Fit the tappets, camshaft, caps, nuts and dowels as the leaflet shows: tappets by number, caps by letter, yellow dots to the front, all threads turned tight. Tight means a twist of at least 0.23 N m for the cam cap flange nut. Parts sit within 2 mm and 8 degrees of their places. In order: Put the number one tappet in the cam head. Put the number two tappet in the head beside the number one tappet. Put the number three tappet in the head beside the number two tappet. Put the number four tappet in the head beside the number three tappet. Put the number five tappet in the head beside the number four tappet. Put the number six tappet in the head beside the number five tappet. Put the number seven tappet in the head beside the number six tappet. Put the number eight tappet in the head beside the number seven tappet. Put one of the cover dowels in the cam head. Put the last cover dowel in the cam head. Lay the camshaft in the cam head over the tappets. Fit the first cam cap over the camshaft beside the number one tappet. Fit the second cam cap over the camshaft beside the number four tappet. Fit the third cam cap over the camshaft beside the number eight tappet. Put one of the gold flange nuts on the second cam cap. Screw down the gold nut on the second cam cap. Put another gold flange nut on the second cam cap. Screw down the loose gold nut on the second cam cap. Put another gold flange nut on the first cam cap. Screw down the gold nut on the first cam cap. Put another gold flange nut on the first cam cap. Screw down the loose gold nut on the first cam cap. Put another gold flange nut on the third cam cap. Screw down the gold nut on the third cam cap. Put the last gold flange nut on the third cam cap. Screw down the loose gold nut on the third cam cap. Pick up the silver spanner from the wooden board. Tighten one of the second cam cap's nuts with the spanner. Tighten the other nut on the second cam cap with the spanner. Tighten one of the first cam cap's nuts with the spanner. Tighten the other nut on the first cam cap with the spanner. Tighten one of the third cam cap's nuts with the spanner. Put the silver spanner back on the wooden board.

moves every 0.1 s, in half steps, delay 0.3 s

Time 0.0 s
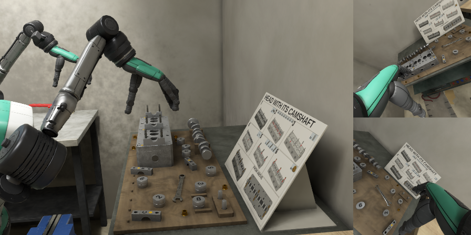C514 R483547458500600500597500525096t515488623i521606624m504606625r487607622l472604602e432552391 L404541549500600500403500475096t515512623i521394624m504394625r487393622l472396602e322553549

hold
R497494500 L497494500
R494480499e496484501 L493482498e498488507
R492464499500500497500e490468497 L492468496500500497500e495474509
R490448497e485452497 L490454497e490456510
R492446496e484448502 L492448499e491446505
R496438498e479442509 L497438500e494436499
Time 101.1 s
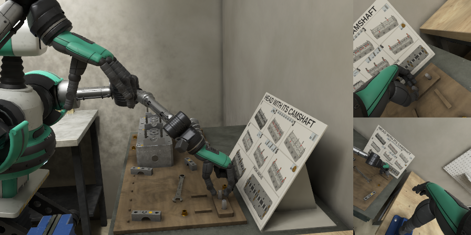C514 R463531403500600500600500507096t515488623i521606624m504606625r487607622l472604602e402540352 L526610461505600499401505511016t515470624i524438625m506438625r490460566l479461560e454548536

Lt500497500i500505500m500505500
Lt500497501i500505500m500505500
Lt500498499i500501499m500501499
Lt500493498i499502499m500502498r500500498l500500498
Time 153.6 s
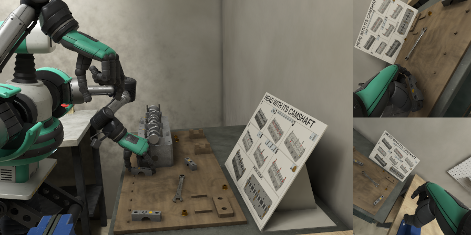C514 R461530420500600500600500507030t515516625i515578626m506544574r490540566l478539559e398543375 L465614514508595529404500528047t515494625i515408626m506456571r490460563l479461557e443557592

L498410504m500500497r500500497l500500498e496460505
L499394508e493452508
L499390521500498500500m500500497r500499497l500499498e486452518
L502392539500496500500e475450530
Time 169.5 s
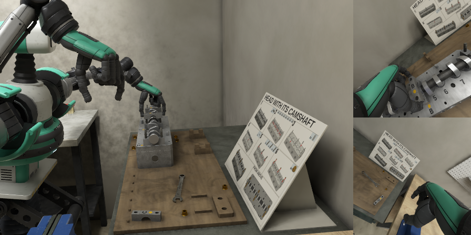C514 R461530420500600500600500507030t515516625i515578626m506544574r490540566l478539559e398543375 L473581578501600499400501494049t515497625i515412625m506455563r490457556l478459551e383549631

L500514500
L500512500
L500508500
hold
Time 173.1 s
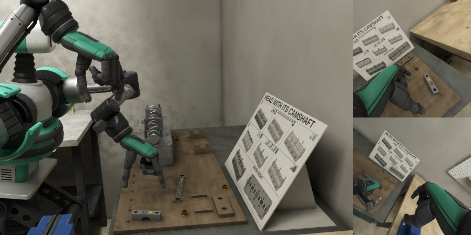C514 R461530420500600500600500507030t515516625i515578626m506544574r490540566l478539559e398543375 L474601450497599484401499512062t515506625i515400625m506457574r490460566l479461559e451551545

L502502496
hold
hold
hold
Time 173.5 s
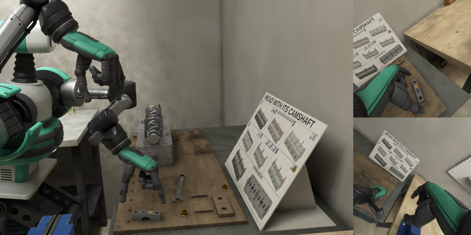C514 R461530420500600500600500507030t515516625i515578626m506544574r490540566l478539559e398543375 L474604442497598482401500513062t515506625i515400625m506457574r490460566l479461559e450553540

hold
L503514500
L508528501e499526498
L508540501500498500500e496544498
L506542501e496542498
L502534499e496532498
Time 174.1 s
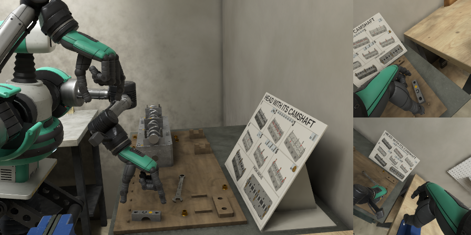C514 R461530420500600500600500507030t515516625i515578626m506544574r490540566l478539559e398543375 L475605443498598482401500513062t515506625i515400625m506457574r490460566l479461559e450555540

L500522500e497524500
L500508500
hold
hold
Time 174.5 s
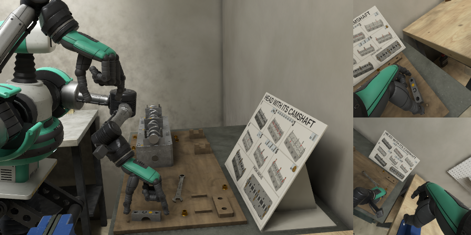C514 R461530420500600500600500507030t515516625i515578626m506544574r490540566l478539560e398543375 L476613442498598482401500512062t515506625i515400625m506457574r490460566l479461559e449562540

L500500500
Lt500498500i500503500
Lt500495500i500505500
Li500505500
Lt500496500i500505500
Lt500496500i500505500
Lt500496500i500505500
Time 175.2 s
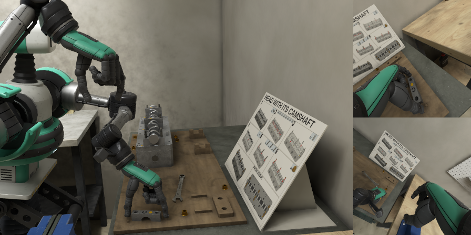C514 R461530420500600500600500507030t515516625i515578626m506544574r490540566l478539559e398543375 L476614442498598482401500512054t515501625i515406625m506457574r490460566l479461559e449563540

Lt500496500i500505500
Lt500498500i500503500
Lt500491501i500509501m500500498r500500498l500500499
Lt501484500i501516500m500500497r500500497l501500497
L498496501t501482500i501517500m500500497r500500497
L500486503500502500500t500482500i501518500m500500497r500500497l501499497
L501474507500508500500i501518499m500500497r500500497
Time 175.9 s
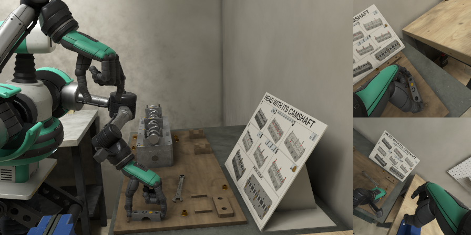C514 R461530420500600500600500507030t515516625i515578626m506544574r490540566l478539559e398543375 L476614442498598482401500512049t515498625i515411626m506457573r490460565l478461559e449563540

L500464520500520500500m500500497r500500497l500500498
L500460536500532500500t501482500m500500497r500500497l500500498
L502460554500550500500
L500462566500564500500m500500497r500499498l500499498
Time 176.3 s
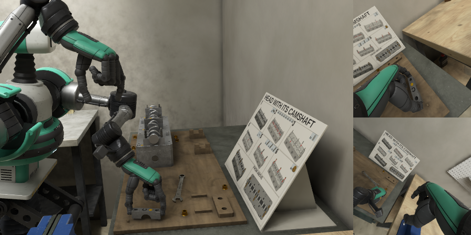C514 R461530420500600500600500507030t515516625i515578626m506544574r490540566l478539559e398543375 L476610443497598482401500516048t515497625i515412626m506457569r490460561l479460555e450561543

L501464573500572500500e497488611
L500466576501574502500e490488601
L502466577500576503500m500499498r499499499l500499499e486492589
L500468576498578501500
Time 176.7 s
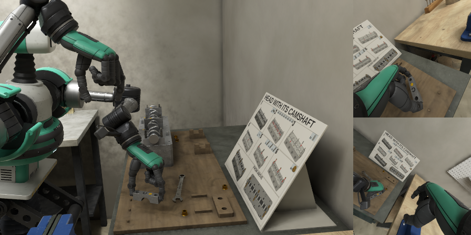C514 R461530420500600500600500507030t515516625i515578626m506544574r490540566l478539559e398543375 L476603454492598484413501550048t515497625i515412625m506457565r490460558l479459552e452559563

L500468576498578501500
L500468576500578500500m500499499r500499499
L500468576501576502500
L499468577500576503500
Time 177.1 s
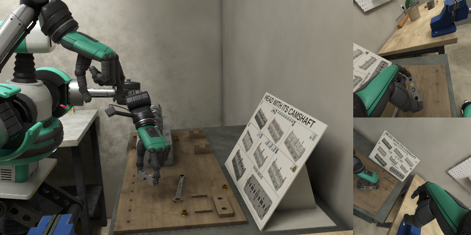C514 R461530420500600500600500507030t515516625i515578626m506544574r490540566l478539559e398543375 L476596470486599491451501587048t515497625i515412625m506456563r490459557l478458551e449559578

L499468577500578503500
L498468575501578502500
L498468575501578502500e510484480
L498468575501578502500e510478480
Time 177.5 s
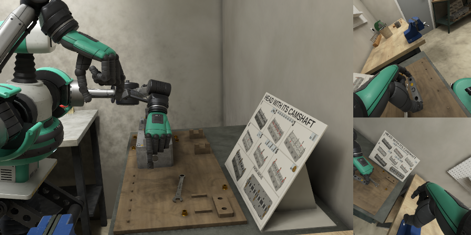C514 R461530420500600500600500507030t515516625i515578626m506544574r490540566l478539559e398543375 L476589488484599500508501600049t515497625i515412625m506455562r490458556l478458551e448561582

L498468575501578502500e510476477
L496468574503578500500e510466480
L498466575503578500500e506446488
L496468576504576502500e502432493
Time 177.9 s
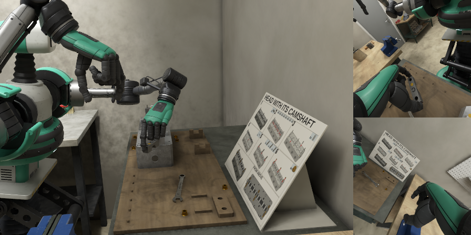C514 R461530420500600500600500507030t515516625i515578626m506544574r490540566l478539559e398543375 L476584502486599507552501585049t515497625i515412625m506455562r490458556l478458551e449557579

L496470574504576502500e493410501
L497474571503572500500e484386502
L498482560501560502500e479388499
L498490547501544502500e478414494
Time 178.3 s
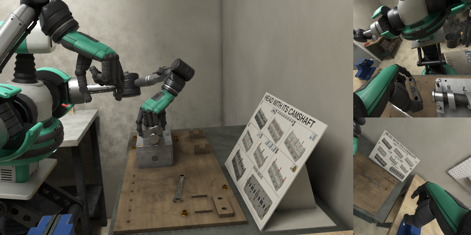C514 R461530420500600500600500507030t515516625i515578626m506544574r490540566l478539559e398543375 L476577517492599514588500547049t515497625i515412625m506455562r490458556l478458551e449544578

L499500528501526502500e485452497
L501502514503512500500e492476496
L499506506e498492497
L498502501500502500500
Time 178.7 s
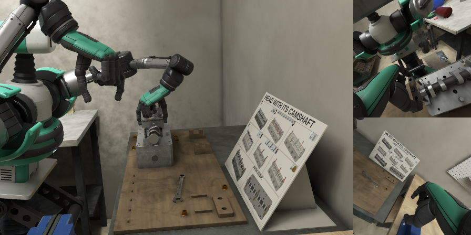C514 R461530420500600500600500507030t515516625i515578626m506544574r490540566l478539559e398543375 L476575528499599516600500509049t515497625i515412625m506455562r490458556l478458551e445527578

hold
L500498500
hold
hold
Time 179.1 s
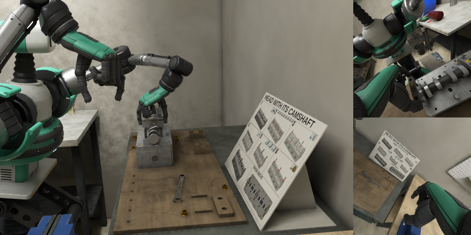C514 R461530420500600500600500507030t515516625i515578626m506544574r490540566l478539559e398543375 L476576529499599516600500507049t515497625i515412625m506455562r490458556l478458551e445526578

hold
L498506501507500499500
L497510502513500500500
L497510500
L499506498
L500504500500498500500
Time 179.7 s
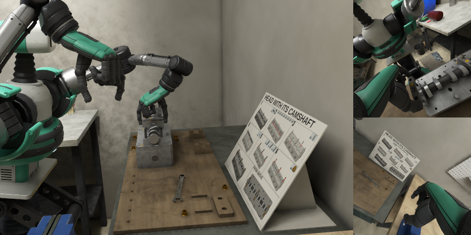C514 R461530420500600500600500507030t515516625i515578626m506544574r490540566l478539559e398543375 L476576530499598519600500507049t515497625i515412625m506455562r490458556l478458551e445526577

hold
hold
L498502501500502500500
L498502501500504500500
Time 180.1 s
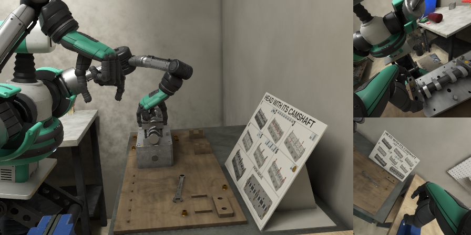C514 R461530420500600500600500507030t515516625i515578626m506544574r490540566l478539559e398543375 L476578530498598522600500508049t515497625i515412625m506455562r490458556l478458551e446527576

L498502501
L499502498
L500504500500498500500
L500504500
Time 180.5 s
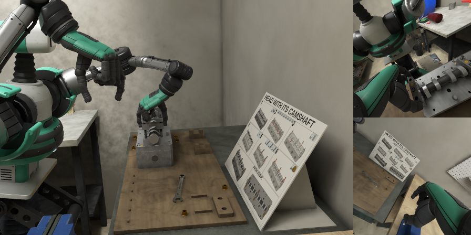C514 R461530420500600500600500507030t515516625i515578626m506544574r490540566l478539560e398543375 L476578530499598522600500506049t515497625i515412625m506455562r490458556l478458551e446527576

hold
hold
hold
L500504500
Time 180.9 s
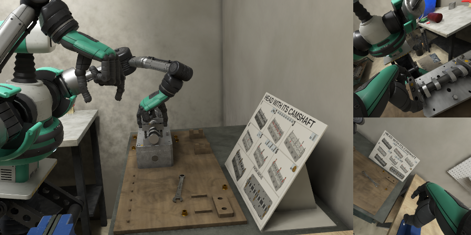C514 R461530420500600500600500507030t515516625i515578626m506544574r490540566l478539559e398543375 L476579530499598522600500507049t515497625i515412625m506455562r490458556l478458551e446527576

L500510500
L498516501
L498518501
L498518501e497502500
L499520498
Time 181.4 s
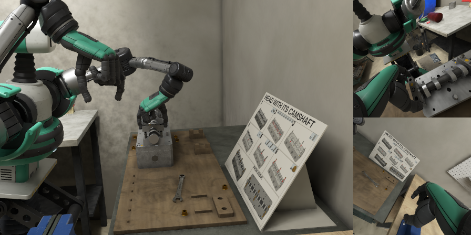C514 R461530420500600500600500507030t515516625i515578626m506544574r490540566l478539559e398543375 L476580529499598522600500507049t515497625i515412625m506455562r490458556l478458551e446528577

L500516500
L498516501
L500510503
L500508500
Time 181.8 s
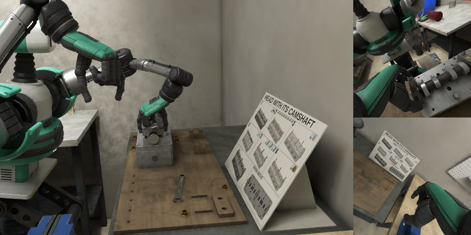C514 R461530420500600500600500507030t515516625i515578626m506544574r490540566l478539559e398543375 L475585529499598522600500507049t515497625i515412625m506455562r490458556l478458551e446529577

hold
hold
hold
L500500500t500491500i501508500
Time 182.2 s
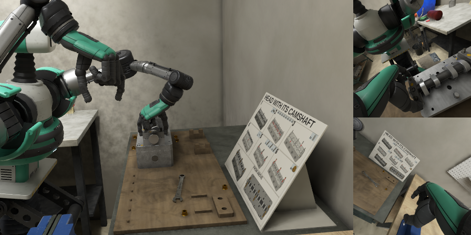C514 R461530420500600500600500507030t515516625i515578626m506544574r490540566l478539559e398543375 L476586530499598522600500507049t515498625i515412625m506455562r490458556l478458551e447530577

Lt500501500i500501500
L500498500i500499500
L500494500t500501500i500499500
L500480500t500501500i500498500
L498466501t500502500i500498500
L498458501t500508500i500491500m500501504r500500503l500502502
L500456500t500506500m500502507r500501504l500501502e494478495
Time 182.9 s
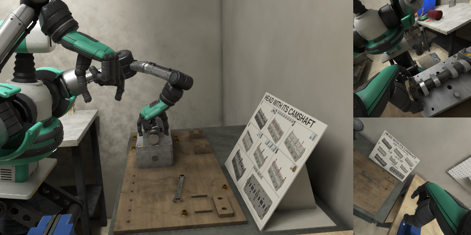C514 R461530420500600500600500507030t515516625i515578626m506544574r490540566l478539559e398543375 L476585530499598522600500507053t515500624i515410625m506455562r490458556l478458551e446529577

L500464500t500502500m500502507r500503504l501502505e492478496
L500476500t500499500m500500506r500501505l500500504e493484498
L500488500m500500505r500500504l500501502
Lr500499503l500500502
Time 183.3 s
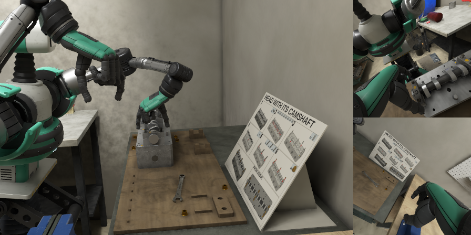C514 R461530420500600500600500507030t515516625i515578626m506544574r490540566l478539559e398543375 L476578530499598522600500507063t515507625i515401625m506457568r490459559l478459553e445526576

Lm500500502r500500502
Lr500500502l501500502
L500500503500498500500t500498500i500503500l501501502
L505498519500488500500t500492500i500509500
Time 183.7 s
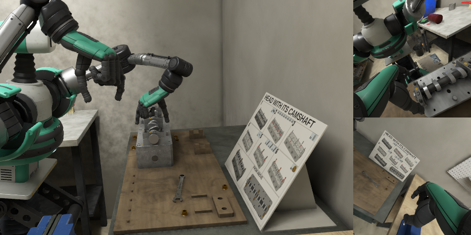C514 R461530420500600500600500507030t515516625i515578626m506544574r490540566l478539559e398543375 L476575530499598522600500507062t515505625i515401625m506457574r490460565l478460558e445525576

L511498540498474501500t500489500i500512500
L519498566498458501500t500490500i500512500
L526502586497444500500t500490500i500512500e476506564
L531504602497434500500t500490500i500512500e471508570
L532506609497430500500t500490500i500512500e467512571
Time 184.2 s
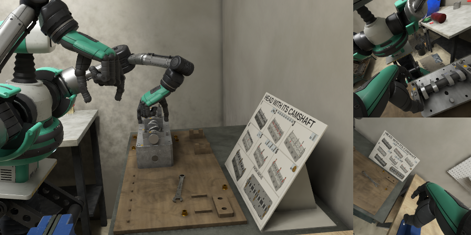C514 R461530420500600500600500507030t515516625i515578626m506544574r490540566l478539559e398543375 L477575535496598521598500519047t515496625i515412625m506457574r490460566l479461559e443526582

L532510612496428501500t500491500i500512500e463516569
L532516612497428500500t500491500i500508500
L532522609497428500500t500490500i500506500
L529536606497430500500t500499499
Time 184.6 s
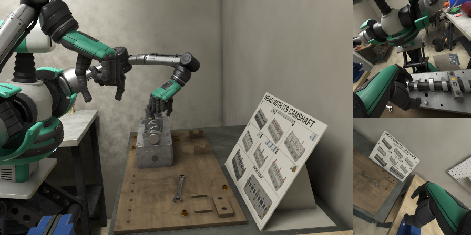C514 R461530420500600500600500507030t515516625i515578626m506544574r490540566l478539559e398543375 L483576555487598515579501561027t515484625i515427626m506457574r490460566l479461559e437528596

L528548605497432500500t501494498i501510498m500500499r500500499l500499499e463528547
L527554603498436497500t500495500i500502500m500499500r500500501l500499500e469534542
L525560594498442497500t500495500i500504499r500500499e470540536
L521564580499448498500t499502501i499497501m500500501r500500501l500500501
